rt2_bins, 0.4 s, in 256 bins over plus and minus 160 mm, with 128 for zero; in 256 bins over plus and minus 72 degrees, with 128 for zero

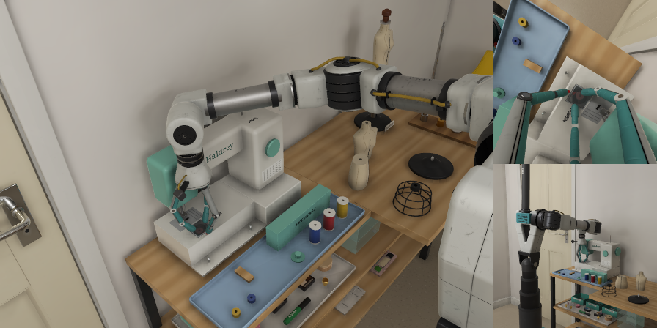R 624 39 834, 1 0 -100, 100 -2 1, 32, tips 0 -23 200, 19 11 200, -19 11 200. Base. Camera -27 497 1592, 58 -56 -59, -72 -69 -6

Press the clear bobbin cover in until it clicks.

0 127 128 122 129 128 128 208 128 128 128 128 128 128 128 128 128 128 128 128
